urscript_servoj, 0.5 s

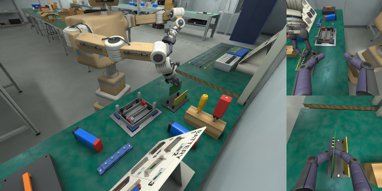R joints 89 10 -76 28 -69 19 129, 597 -106 133, 22 61 -76, 94 -34 0, 0, tips 0 -7 146, 0 5 146. L joints 100 15 -80 63 -70 40 137, 445 -1 259, -20 -74 -64, -97 26 0, 52, tips 0 35 146, 0 -34 147. Torso joints 464. Base. Camera 695 -792 578, -33 70 -63, 90 43 2
servoj([1.5566, 0.1744, -1.3298, 0.4849, -1.2055, 0.3307, 2.2519]) # right
rq_move(255) # right
set_thumb([0.000, -0.007, 0.146]) # right
set_index([0.000, 0.005, 0.146]) # right
servoj([1.7379, 0.2595, -1.3882, 1.1037, -1.2299, 0.7034, 2.3872]) # left
rq_move(150) # left
set_thumb([0.000, 0.035, 0.146]) # left
set_index([0.000, -0.034, 0.147]) # left
set_torso([0.464])
set_base([0.000, 0.000, 0.0000])

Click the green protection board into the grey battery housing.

servoj([1.5713, 0.5843, -1.2045, 1.2239, -1.2966, 0.2388, 2.6026]) # right
set_thumb([0.000, 0.021, 0.128]) # right
set_index([0.000, -0.032, 0.117]) # right
servoj([1.7336, 0.2607, -1.3878, 1.1063, -1.2280, 0.7002, 2.3868]) # left
rq_move(151) # left
set_thumb([0.000, 0.035, 0.147]) # left
set_torso([0.466])
set_base([0.000, 0.000, 0.0001])
